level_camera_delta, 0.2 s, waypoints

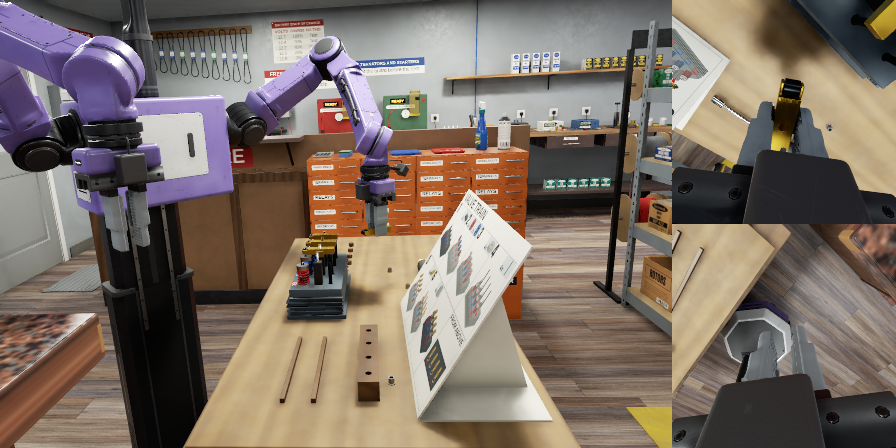R -282 165 625, 0 100 0, -69 0 -72, 18. L 84 300 1119, 1 100 0, -45 0 90, 23. Base. Camera 474, -1 25 97, 100 5 0

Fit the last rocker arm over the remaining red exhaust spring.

R500500500 L443480458500525501477 B500500500
